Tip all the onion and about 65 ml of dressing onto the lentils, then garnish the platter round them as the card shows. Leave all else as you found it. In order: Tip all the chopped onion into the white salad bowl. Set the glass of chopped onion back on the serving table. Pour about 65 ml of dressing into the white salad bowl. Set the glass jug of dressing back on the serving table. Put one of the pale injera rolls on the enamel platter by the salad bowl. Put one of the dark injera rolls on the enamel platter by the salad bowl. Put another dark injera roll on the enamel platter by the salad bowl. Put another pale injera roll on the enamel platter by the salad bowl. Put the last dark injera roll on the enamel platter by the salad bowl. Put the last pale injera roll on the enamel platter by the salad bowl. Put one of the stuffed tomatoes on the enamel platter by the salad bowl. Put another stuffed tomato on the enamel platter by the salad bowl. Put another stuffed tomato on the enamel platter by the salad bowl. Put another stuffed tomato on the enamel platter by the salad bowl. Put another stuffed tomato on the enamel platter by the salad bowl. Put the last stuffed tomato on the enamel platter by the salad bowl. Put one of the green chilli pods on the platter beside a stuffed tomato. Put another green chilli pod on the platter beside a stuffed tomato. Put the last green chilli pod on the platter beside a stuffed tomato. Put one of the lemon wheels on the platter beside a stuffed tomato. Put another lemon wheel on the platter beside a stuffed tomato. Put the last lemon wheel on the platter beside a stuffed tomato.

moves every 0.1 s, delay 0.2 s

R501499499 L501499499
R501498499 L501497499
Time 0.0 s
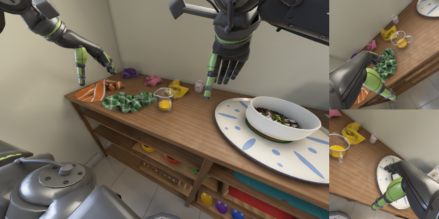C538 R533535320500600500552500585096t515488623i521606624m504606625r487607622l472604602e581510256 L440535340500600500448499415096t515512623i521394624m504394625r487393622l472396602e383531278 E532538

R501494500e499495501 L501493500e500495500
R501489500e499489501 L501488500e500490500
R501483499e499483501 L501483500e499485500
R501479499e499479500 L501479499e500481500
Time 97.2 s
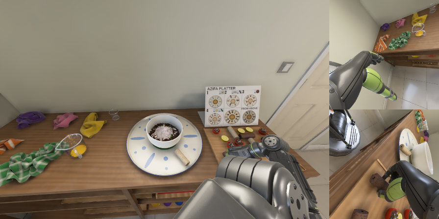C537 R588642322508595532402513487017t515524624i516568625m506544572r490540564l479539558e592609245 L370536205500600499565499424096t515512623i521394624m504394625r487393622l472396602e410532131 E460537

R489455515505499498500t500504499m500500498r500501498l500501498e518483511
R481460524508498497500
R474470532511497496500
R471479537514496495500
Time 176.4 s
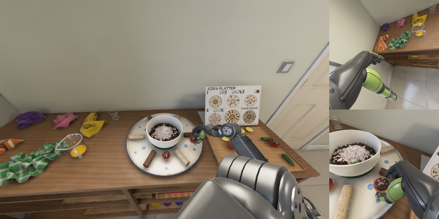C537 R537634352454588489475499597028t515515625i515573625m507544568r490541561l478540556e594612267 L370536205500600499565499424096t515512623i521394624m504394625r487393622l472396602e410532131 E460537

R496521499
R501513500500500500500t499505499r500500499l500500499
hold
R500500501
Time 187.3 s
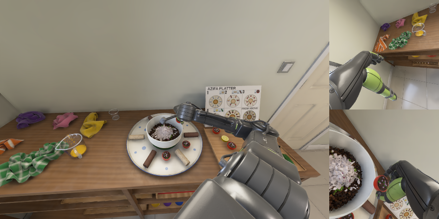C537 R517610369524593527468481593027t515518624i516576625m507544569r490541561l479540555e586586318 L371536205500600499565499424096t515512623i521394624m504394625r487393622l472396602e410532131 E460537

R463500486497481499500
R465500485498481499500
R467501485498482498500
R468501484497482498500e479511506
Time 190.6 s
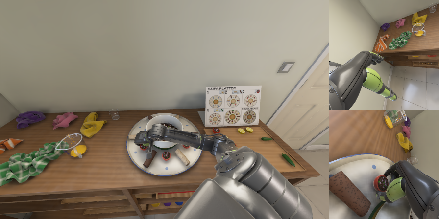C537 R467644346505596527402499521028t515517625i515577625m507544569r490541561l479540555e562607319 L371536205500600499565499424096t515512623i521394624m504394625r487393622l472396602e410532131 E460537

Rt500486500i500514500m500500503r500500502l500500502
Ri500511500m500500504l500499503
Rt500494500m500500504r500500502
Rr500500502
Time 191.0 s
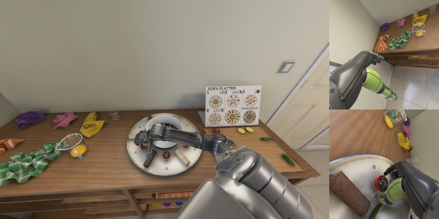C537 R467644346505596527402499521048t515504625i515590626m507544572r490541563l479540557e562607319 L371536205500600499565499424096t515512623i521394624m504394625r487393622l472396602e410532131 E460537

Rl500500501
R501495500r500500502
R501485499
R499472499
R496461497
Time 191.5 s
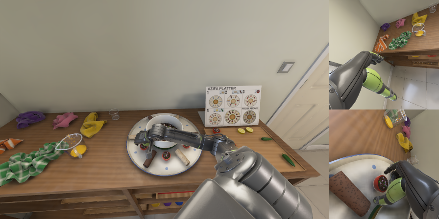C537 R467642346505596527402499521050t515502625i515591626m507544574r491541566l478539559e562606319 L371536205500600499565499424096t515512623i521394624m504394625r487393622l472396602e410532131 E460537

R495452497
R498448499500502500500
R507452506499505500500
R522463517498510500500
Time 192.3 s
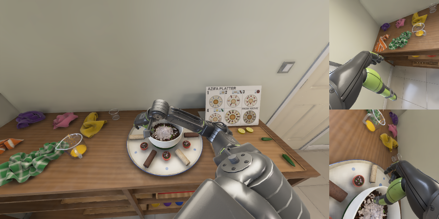C537 R478611355509597524408499539050t515502625i515591626m507544574r491541566l478539559e565594327 L371536205500600499565499424096t515512623i521394624m504394625r487393622l472396602e410532131 E460537

R546497527498518502500
R547497523499518501500
R549498519498518501500
R549499515498518502500e536474483
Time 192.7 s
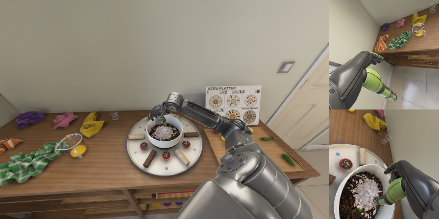C537 R497610366512598518421498562050t515502625i515591626m507544574r491541566l478539559e580586323 L370536205500600499565499424096t515512623i521394624m504394625r487393622l472396602e410532131 E460537

R547498511499518502500e530484480
R546498508499518502500e522502477
R546499506499518502500e514517475
R547501504498518502500
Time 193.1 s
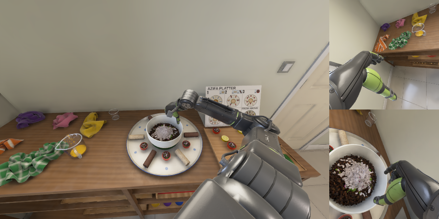C537 R515609371512598513438497578050t515502625i515591626m507544574r491541566l478539559e593580315 L370536205500600499565499424096t515512623i521394624m504394625r487393622l472396602e410532131 E460537

R549501502498518502500
R550502501499518501500
R549503498499519501500
R549504496498519502500
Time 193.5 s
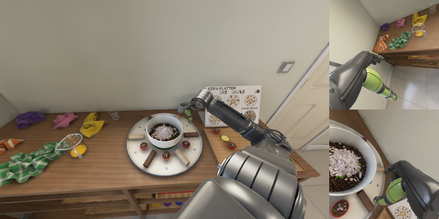C537 R538610373510599507464497593050t515502625i515591626m507544574r491541566l478539559e596591303 L370536205500600499565499424096t515512623i521394624m504394625r487393622l472396602e410532131 E460537

R549506494498518502500
R549509491499518502500
R549512488499519502500
R548514484499519502500
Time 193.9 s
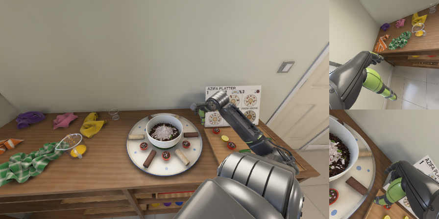C537 R556611371508600503487498599050t515502625i515591626m507544574r491541566l478539559e597600291 L370536205500600499565499424096t515512623i521394624m504394625r487393622l472396602e410532131 E460537

R546517481500518502500
R544520477500516502500e498515461
R542522475500515502500e496513460
R540522474500515501500e493512461
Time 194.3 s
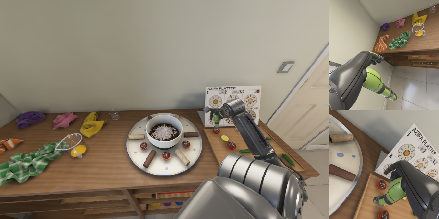C537 R577618364504600501515498599050t515502625i515591626m507544574r491541566l478539559e596607276 L370536205500600499565499424096t515512623i521394624m504394625r487393622l472396602e410532131 E460537

R538523473500515501500e491511463
R537523474500515502500
R531522478500512502500
R519520487500507500500
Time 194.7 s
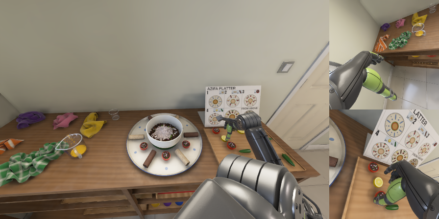C537 R594628352501600500536499593050t515502625i515591626m507544574r491541566l478539559e593612260 L370536205500600499565499424096t515512623i521394624m504394625r487393622l472396602e410532131 E460537

R508516495500503500500
R501509500
hold
hold
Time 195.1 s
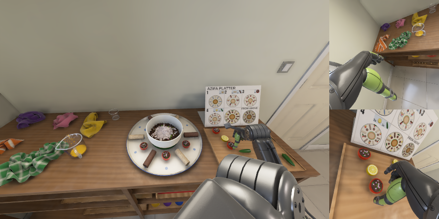C537 R601635347500600501545499589050t515502625i515591626m507544574r491541566l478539559e590614254 L370536205500600499565499424096t515512623i521394624m504394625r487393622l472396602e409532131 E460537

hold
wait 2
R499500501
R498500501
hold
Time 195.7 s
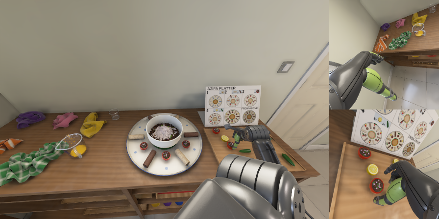C537 R601636347500600501545499589050t515502625i515591626m507544574r491541566l478539559e590614254 L370536205500600499565499424096t515512623i521394624m504394625r487393622l472396602e410532131 E460537

hold
hold
R500508501t500503500i500496500
R501516501
R500519501t500503500i500496500
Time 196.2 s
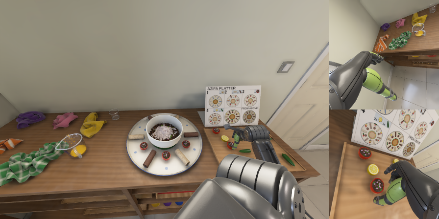C537 R601636347500600501545499589050t515502625i515591626m507544574r491541566l478539559e589615254 L370536205500600499565499424096t515512623i521394624m504394625r487393622l472396602e410532131 E460537

R500516501t500503500i500496500
R500510501t500503500i500496500
Rt500503500i500496500
Rt500503500i500495500
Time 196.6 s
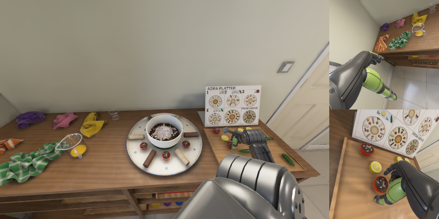C537 R601643347500600501545499589044t515506625i515586626m507544574r491541566l478539559e587616252 L370536205500600499565499424096t515512623i521394624m504394625r487393622l472396602e410532131 E460537

Rt500503500i500495500
Rt500503500i500495500
Rt500503500i500495500
Rt500503500i500495500
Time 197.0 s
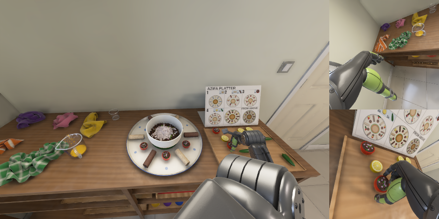C537 R601644347500600501545499589037t515509625i515580626m507544574r491541566l478539559e587616252 L370536205500600499565499424096t515512623i521394624m504394625r487393622l472396602e410532131 E460537

Rt500503500i500495500
Rt500504500i500495500
R499498501t500504500i499499500
R499489501i500496499r500500499
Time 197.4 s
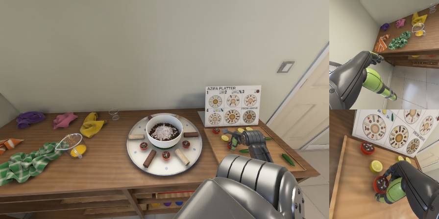C537 R601644347500600501545499589032t515512625i515575626m507544574r491541566l478539559e587616252 L370536205500600499565499424096t515512623i521394624m504394625r487393622l472396602e410532131 E460537

R497479502i500495499m500500497r499500497l501500498
R487472508499497500500t500504499i501493499
R474469516499492500500t500505499m500500497r500500497l501500497
R463477522500488500500m500500497r500500497
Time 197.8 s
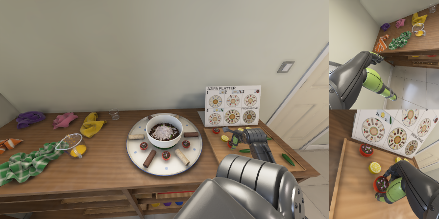C537 R600638348500600501545499590031t515513625i515573625m507544572r490541564l479539558e589615255 L370536205500600499565499424096t515512623i521394624m504394625r487393622l472396602e410532131 E460537

R455487526500486500500i500496500r500501498l500501498
R451493528500485500500e504495532
R451495529500485500500
R452498528500485500500
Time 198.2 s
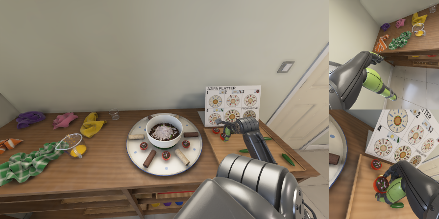C537 R581629359500600500525499597030t515513624i515573626m507544569r490541561l479540555e592613268 L370536205500600499565499424096t515512623i521394624m504394625r487393622l472396602e410532131 E460537

R452499528500485500500
R452500528500485501500
R451500528500485501500
R452503527500484500500
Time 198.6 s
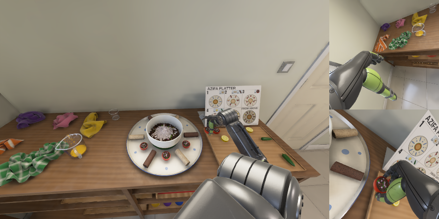C537 R563629369501600500505500600030t515513624i515573626m507544569r490541561l479540555e591610284 L370536205500600499565499424096t515512623i521394624m504394625r487393622l472396602e410532131 E460537

R452505527501484500500
R453508527501485501500
R455512525501486501500
R466519519500490501500
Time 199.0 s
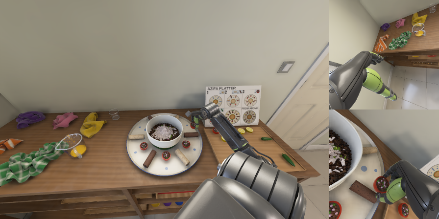C537 R542631381501600500482500598030t515513624i515573626m507544569r490541561l479540555e586607299 L370536205500600499565499424096t515512623i521394624m504394625r487393622l472396602e410532131 E460537

R479525512500494501500
R490525505501497501500
R497521501
R500512499
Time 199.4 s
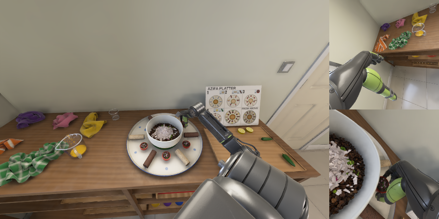C537 R530640388500600500470500595030t515513624i515573626m507544569r490541561l479540555e580609304 L371536205500600499565499424096t515512623i521394624m504394625r487393622l472396602e410532131 E460537

R501504499500500500500i501495499r500500499
hold
hold
hold
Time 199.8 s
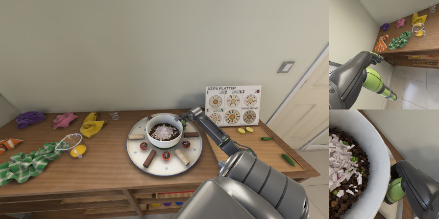C537 R529644388500600500469500595030t515513624i515573626m507544569r490541561l479540555e580610303 L370536205500600499565499424096t515512623i521394624m504394625r487393622l472396602e410532131 E460537

hold
hold
R501498499
hold
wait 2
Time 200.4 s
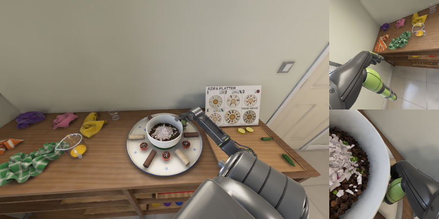C537 R530644388500600501469500595030t515513624i515573626m507544569r490541561l479540555e580610303 L370536205500600499565499424096t515512623i521394624m504394625r487393622l472396602e410532131 E460537

Rt500502500i500498500
Rt500499500i500499500
Rt500498500i500502500
Rt500496500i500504500
Rt500490500i500514500m500500501r500500501l500500501
Rt500487500i500517500m500500503r500500502l500499502
Rt500493500m500500504l500499503
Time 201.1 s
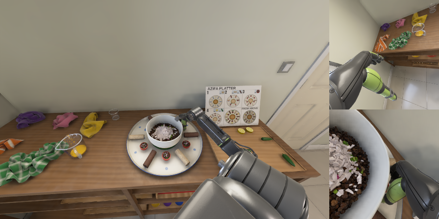C537 R530644388500600501469500595037t515509624i515579626m507544569r490541561l479540555e580610303 L370536205500600499565499424096t515512623i521394624m504394625r487393622l472396602e410532131 E460537

Rm500500504r500500502
R500495500r500500502
R500486500t500501500r500500502l501500502
R506478499500500499500r500500502
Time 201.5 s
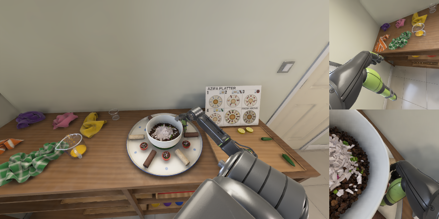C537 R530643388500600501469500595051t515501624i515592626m507544573r490541563l478539558e580610303 L370536205500600499565499424096t515512623i521394624m504394625r487393622l472396602e410532131 E460537

R517474496500500498500
R530479494501500496500r500499501
R541489492502500495500r500499501
R547496491502500494500
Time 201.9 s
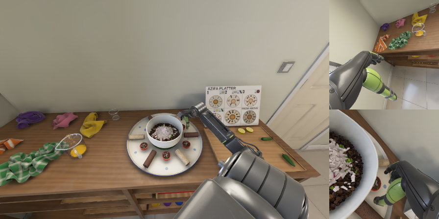C537 R537634386503600502469499595051t514502624i515592626m507544574r490541565l479539560e585605303 L370536205500600499565499424096t515512623i521394624m504394625r487393622l472396602e410532131 E460537

R548498491502500494500
R547499491502500493500
R547499491502500493500
R547499491501500493500
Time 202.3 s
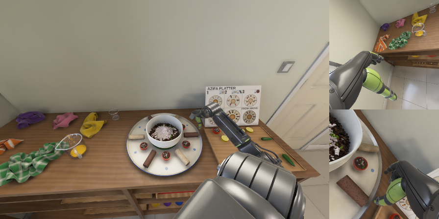C537 R557633383512599505469499595051t514502624i515592626m507544574r490540566l479539560e593603293 L370536205500600499565499424096t515512623i521394624m504394625r487393622l472396602e410532131 E460537

R548499491501500493500
R547499492502500494500
R544500492502500494500
R534503494501500495500
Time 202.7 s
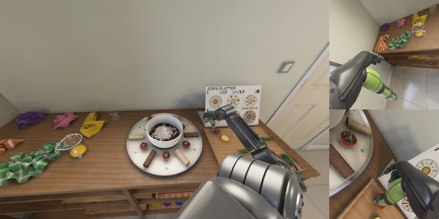C537 R578632379521597508469499595051t514502624i515592626m507544574r490540566l479539560e598602283 L370536205500600499565499424096t515512623i521394624m504394625r487393622l472396602e410532131 E460537

R519509496501500497500
R507511499
R502506500500500499500
hold
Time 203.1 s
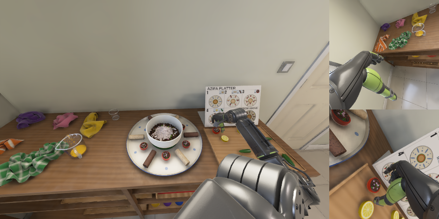C537 R588636377526596509469499595051t514502624i515592626m507544574r490540566l479539560e599603279 L370536205500600499565499424096t515512623i521394624m504394625r487393622l472396602e409532131 E460537

hold
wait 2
R498500501
hold
hold
